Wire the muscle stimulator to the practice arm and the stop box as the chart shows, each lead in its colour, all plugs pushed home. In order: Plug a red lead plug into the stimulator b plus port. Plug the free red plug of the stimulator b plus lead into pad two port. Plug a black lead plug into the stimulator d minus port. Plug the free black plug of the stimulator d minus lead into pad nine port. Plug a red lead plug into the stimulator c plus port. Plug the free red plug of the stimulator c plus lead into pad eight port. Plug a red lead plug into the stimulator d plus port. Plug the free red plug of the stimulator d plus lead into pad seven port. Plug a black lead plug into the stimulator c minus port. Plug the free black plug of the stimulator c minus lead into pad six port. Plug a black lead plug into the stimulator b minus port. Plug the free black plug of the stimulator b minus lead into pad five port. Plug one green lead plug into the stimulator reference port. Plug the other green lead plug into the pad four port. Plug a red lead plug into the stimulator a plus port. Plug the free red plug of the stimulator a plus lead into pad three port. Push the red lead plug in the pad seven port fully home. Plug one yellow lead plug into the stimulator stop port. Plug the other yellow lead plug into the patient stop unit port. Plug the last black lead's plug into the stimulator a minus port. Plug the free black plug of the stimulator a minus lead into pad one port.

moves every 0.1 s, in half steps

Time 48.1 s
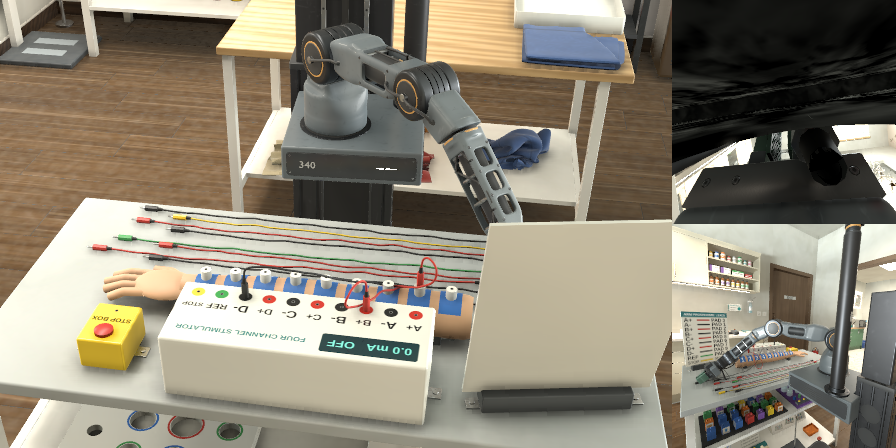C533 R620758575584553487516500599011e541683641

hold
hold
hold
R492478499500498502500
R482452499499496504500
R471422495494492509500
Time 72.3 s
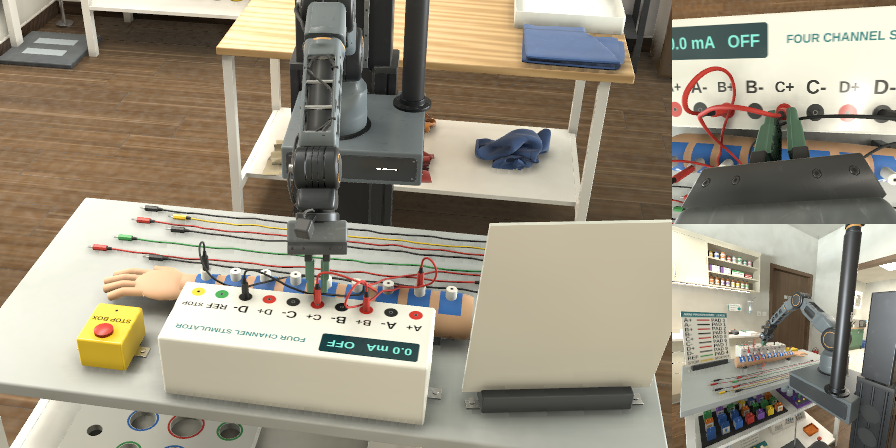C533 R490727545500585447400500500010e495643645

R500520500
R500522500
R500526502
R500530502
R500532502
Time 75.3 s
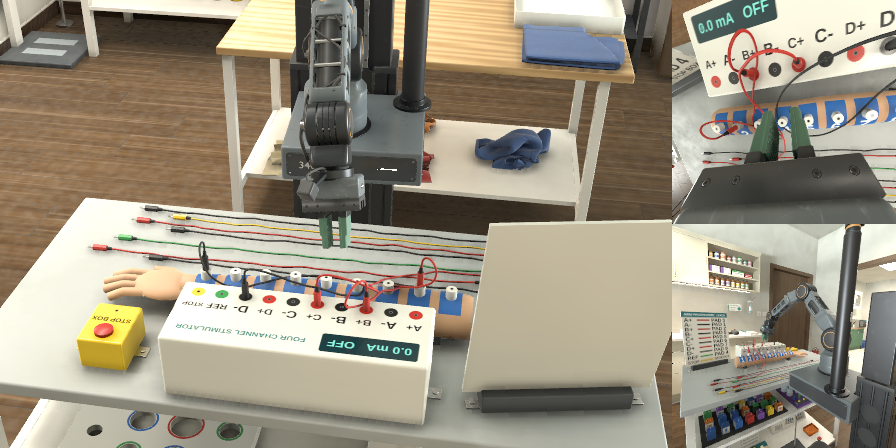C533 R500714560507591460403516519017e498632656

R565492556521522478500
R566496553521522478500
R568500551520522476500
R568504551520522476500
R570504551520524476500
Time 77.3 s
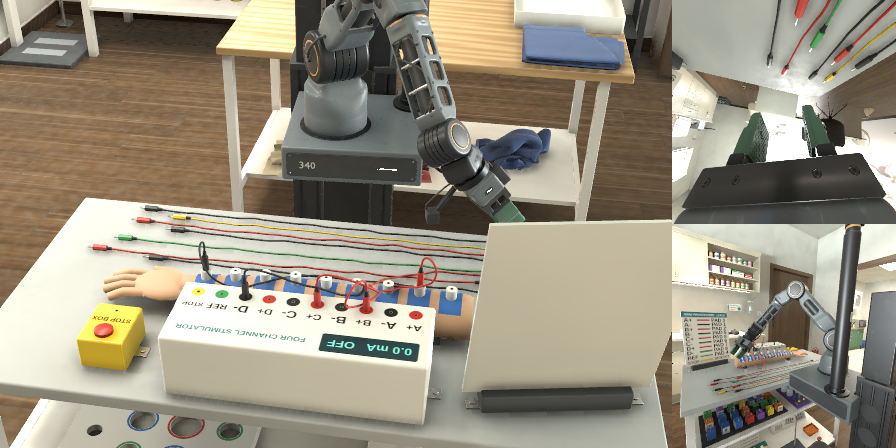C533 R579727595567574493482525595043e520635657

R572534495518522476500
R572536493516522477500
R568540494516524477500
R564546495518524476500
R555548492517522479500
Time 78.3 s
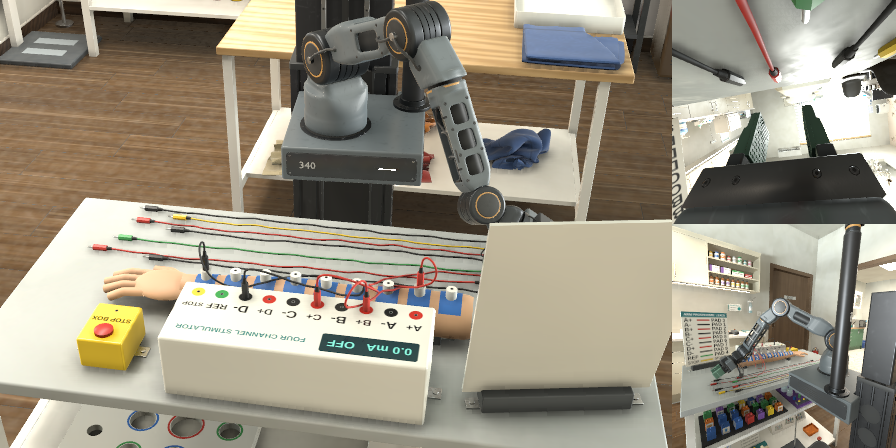C533 R606747592584553485518500598043e535657647

hold
hold
hold
hold
R498514500500502500474
R500530498500504500500
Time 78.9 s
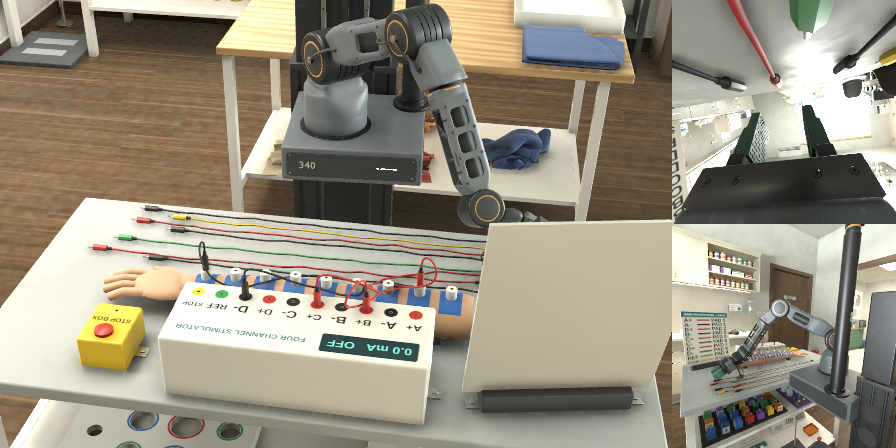C533 R606750592583553484519500598043e536657646

R500538498500506500500
R500536498
R498530500500502500500
R498522500
R500512500
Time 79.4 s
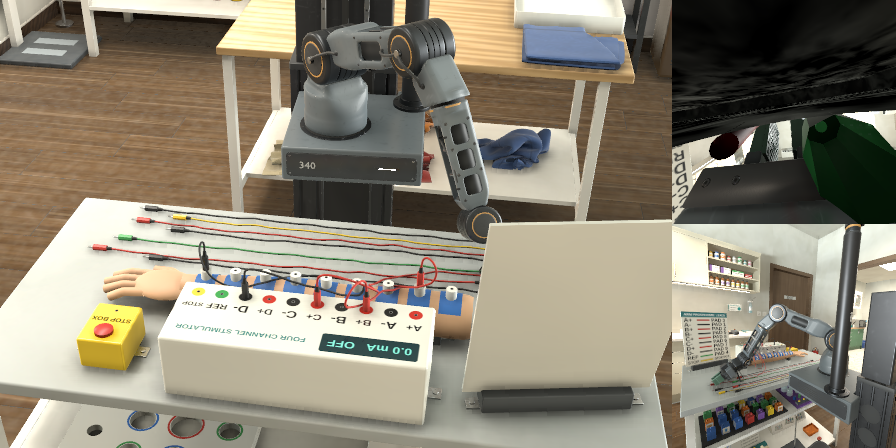C533 R606758592583553482521500598017e537663644

hold
hold
R500500500500500500482
hold
hold
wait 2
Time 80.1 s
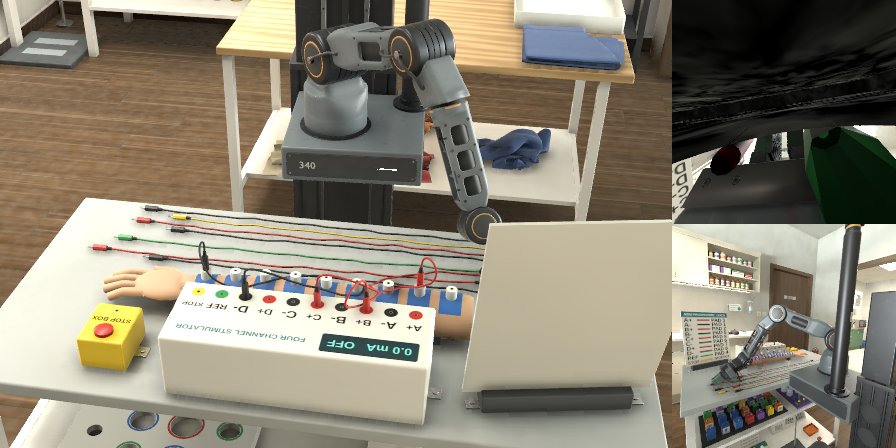C533 R606758592583553482521500598010e538664644

hold
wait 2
R488478502
R474454505496496503500
R459434507490488512500
R449428509485480521500
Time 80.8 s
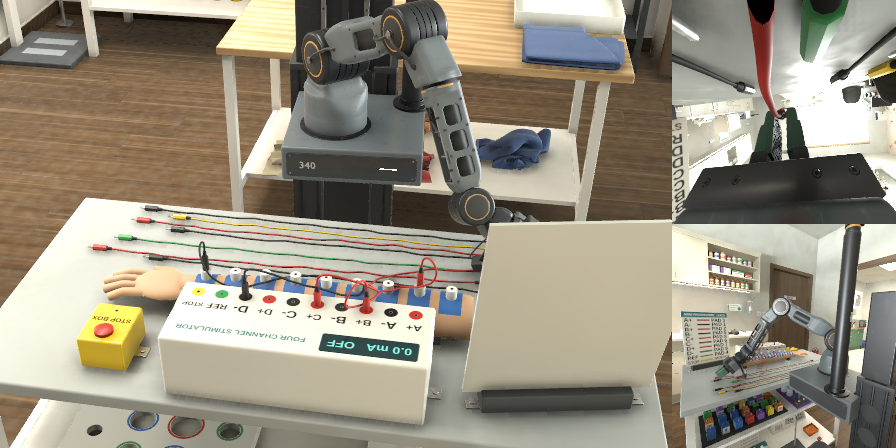C533 R599748593581557484516506599010e534655647

R438426507482476524500
R430430508482476524500
R422440506482476524500
R418448504480476526500
R412456505480474526500
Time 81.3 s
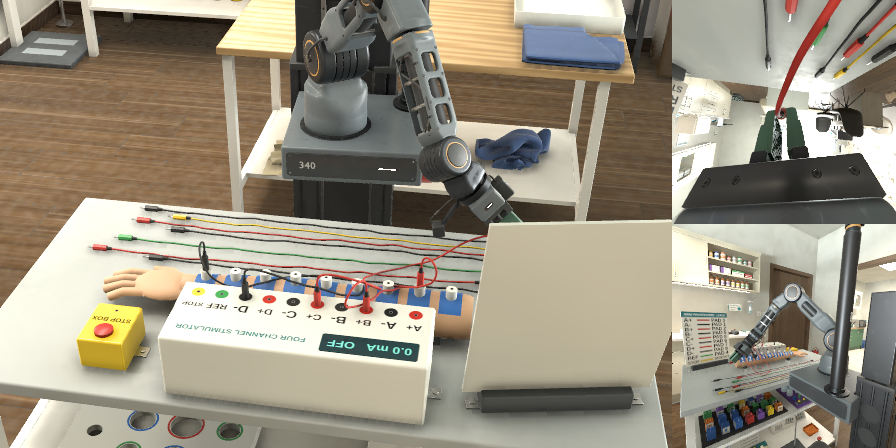C533 R579731595569571488490525596010e522637655

R407460504482474525500
R405468503482476524500
R403474501482476524500
R401476501482476525500
R401476501480476526500
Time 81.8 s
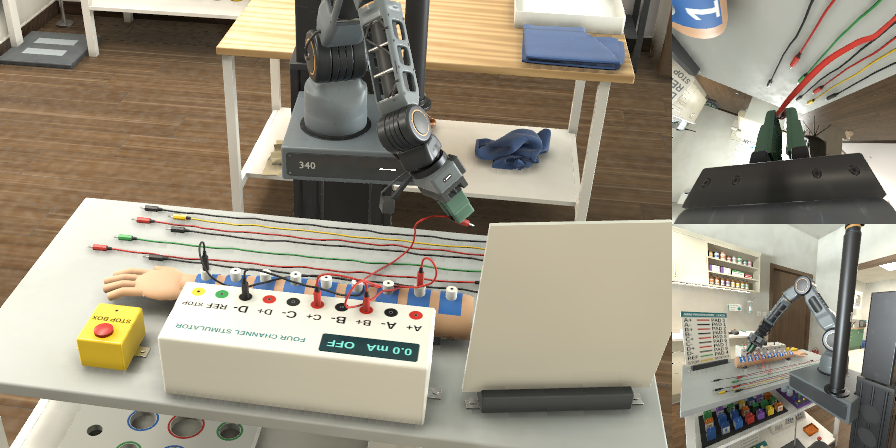C533 R553723596555583489463536586010e510628663

R401478501480476526500
R401478501482476525500
R400478499482476524500
R398480500480476524500
R400480497480476526500
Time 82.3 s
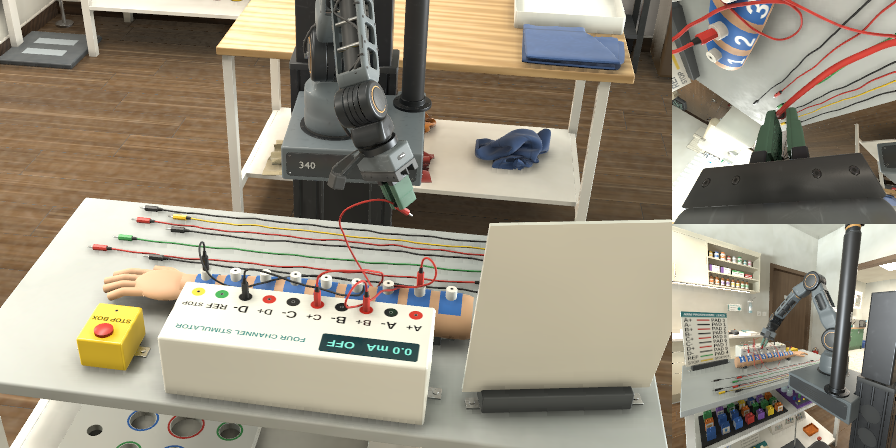C533 R526717596538591483438539568010e502622672

R400480495480476526500
R399482491482476525500
R399484489482476525500
R398488486480476526500
R398490484480478524500
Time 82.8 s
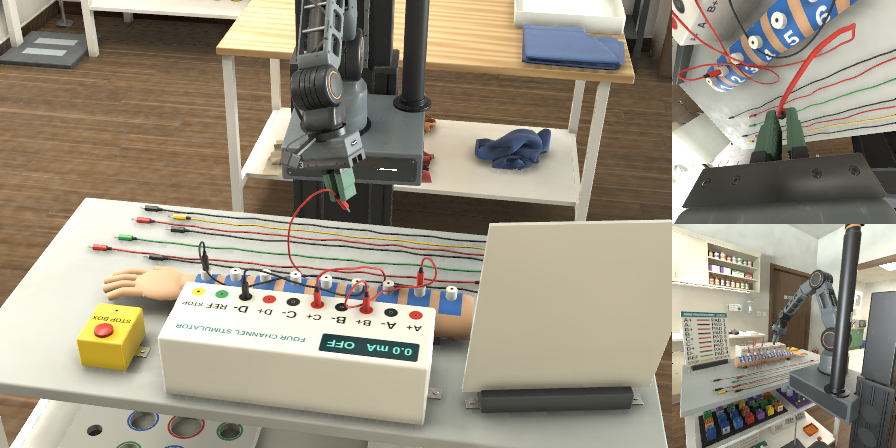C533 R499713594522594473417532545010e496619677

R399492481480478524500
R399494477480476526500
R400498473480476526500
R399502469480476526500
R403508466480476524500
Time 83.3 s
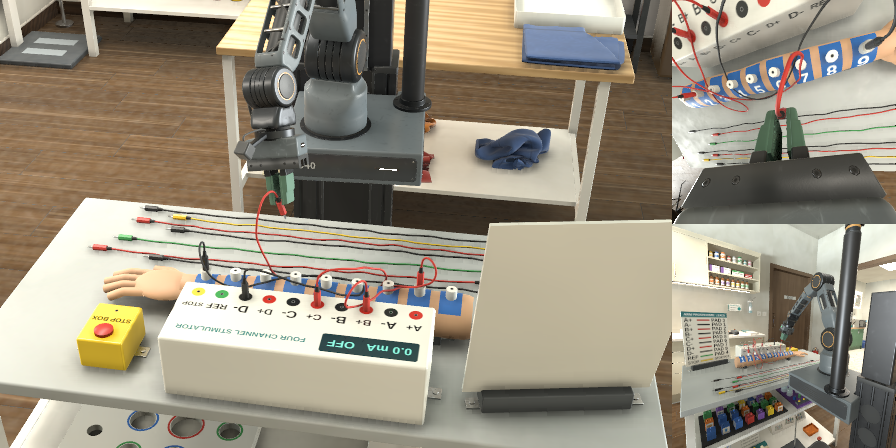C533 R472712587509591460404518520010e490620676

R405518466480476524500
R413534465480478526500
R425548467480480524500
R452554472485484517500
R476556480492490512500
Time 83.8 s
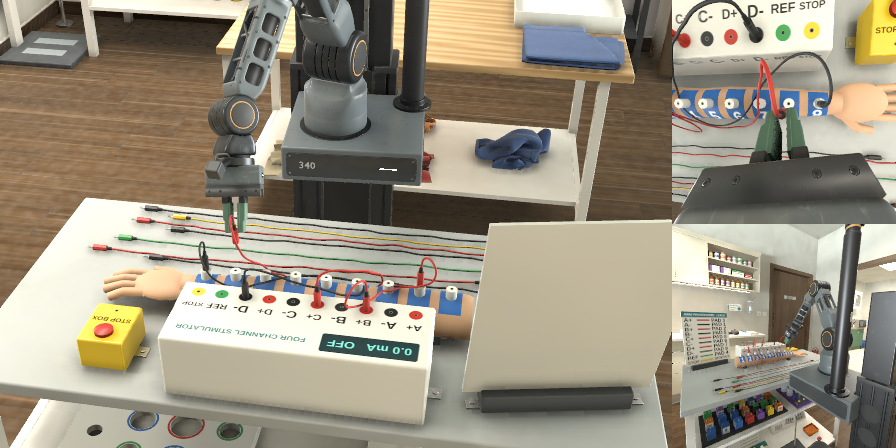C533 R454723579501585447400502501010e481627666

R494542487
R499526494
R500512498
hold
hold
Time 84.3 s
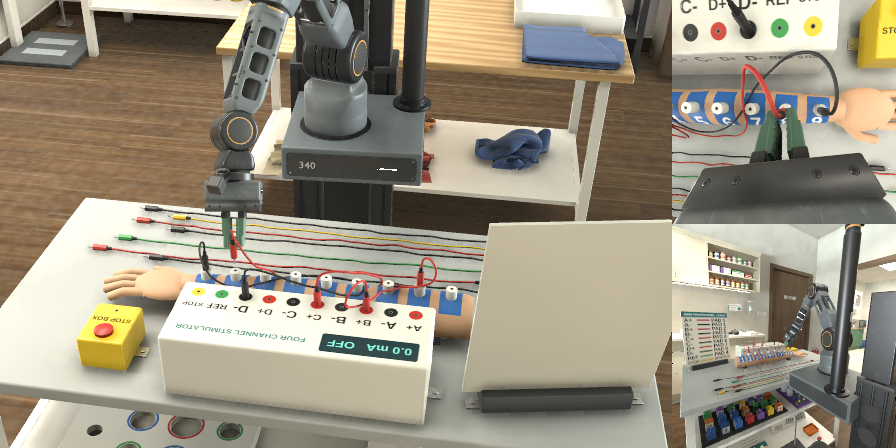C533 R454728578500584446400500500010e479630662

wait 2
R500504500
R500508498
R500510498
R500512498
R500512500
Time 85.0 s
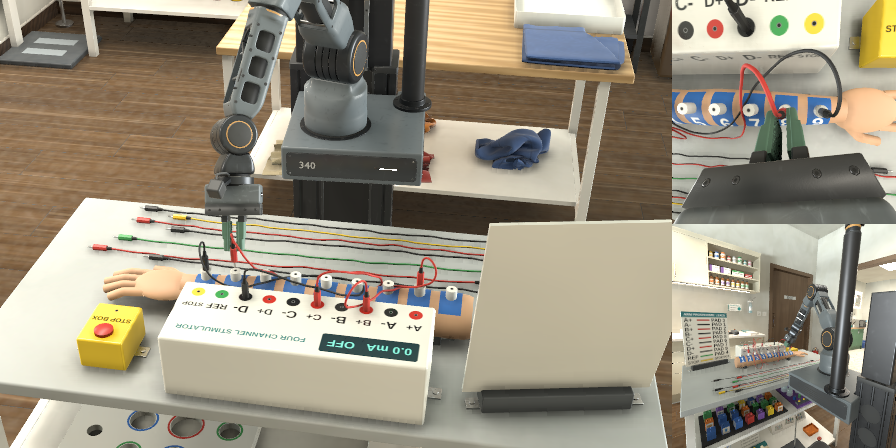C533 R454730577500584446400500500010e479631661

R500510500
R500510500
R500512500
R500512500
R500516500
